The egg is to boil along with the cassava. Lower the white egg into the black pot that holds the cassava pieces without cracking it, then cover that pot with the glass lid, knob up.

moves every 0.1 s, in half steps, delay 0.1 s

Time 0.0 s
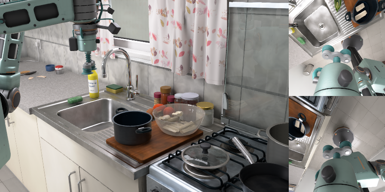C519 R458556465500600500492500400040e401518418 L441553586500600499493499400040e385506535

hold
L512508504497492498500
L530522510489482494500
L551538519483468489500
L568550527477454485500
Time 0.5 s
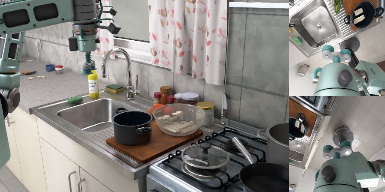C519 R457556465500600500492500400040e401518418 L447557587504600493506493400040e386508542

R502500501 L577556528473446482500
L575556527472444481500
L572552525472444481500
L570550524472444481500
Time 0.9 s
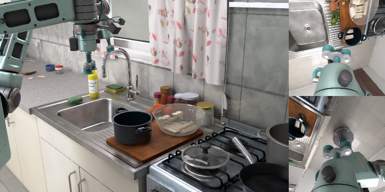C519 R458556465500600500492500400040e401518418 L463569593522595478542470414040e388514558

L569550525472444481500
L569550525472442481500
L567548524472442481500
L566548523473444479500
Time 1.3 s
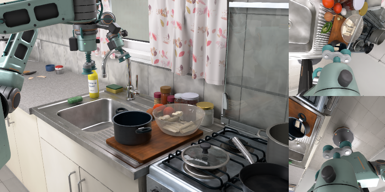C519 R458556465500600500492500400040e401518418 L477580599544586472567449446040e390521569

L566548523473442479500
L567548524473442479500
L569550525472442481500
L571552526472442481500e528536526
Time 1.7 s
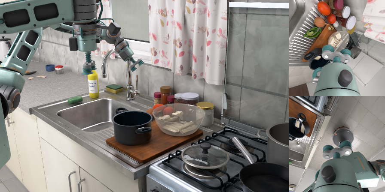C519 R457556465500600500492500400040e401518418 L492590604565573479573432488040e393528576

L573556526473444479500e535540524
L576560526473444479500e540544523
L576564526472444481500
L573566526473446482500
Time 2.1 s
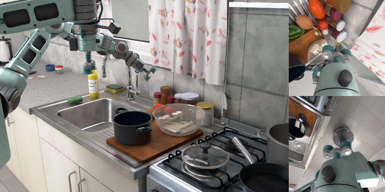C519 R458556465500600500492500400040e401518418 L508603609579561494559426531040e402537581

L566566523479454484500
L554560519483462487500
L539550512486470489500
L527538508492478491500
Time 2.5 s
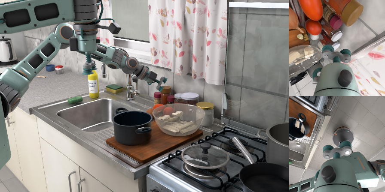C519 R458556465500600500492500400040e401518418 L520616614584554509540428556040e412548583

L515522504496488495500
L504510501
L501500498498498499500
hold
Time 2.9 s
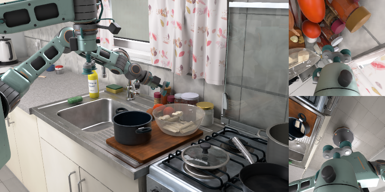C519 R458556465500600500492500400040e401518418 L522619614584552513535428560040e414551584

hold
L506510489500498503500
L514524475500496507500
L519538462498494509500
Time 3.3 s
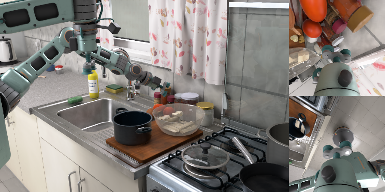C519 R457556465500600500492500400040e401518418 L523621612583554514536429561040e416551582

L525548454497494510500
L524554455498494509500
L522552464499496504500
L518546473
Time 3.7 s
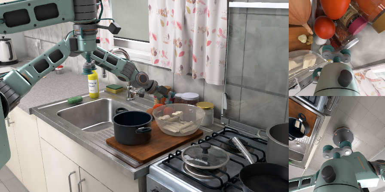C519 R458556465500600500492500400040e401518418 L529633603579559517537432563040e425555576

L515542484
L513536490
L511530496
L507522498
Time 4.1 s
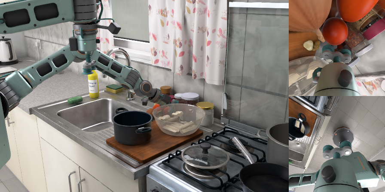C519 R458556465500600500492500400040e401518418 L531640601579559517537432564040e429561575

L504516501
L503510502
L503506502
L502504501
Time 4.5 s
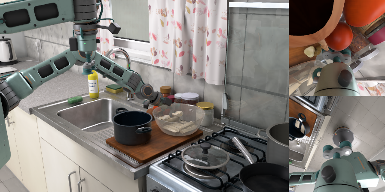C519 R458556465500600500492500400040e401518418 L532643601579559517537432563040e430564575

hold
hold
L500500500500500500460
hold
hold
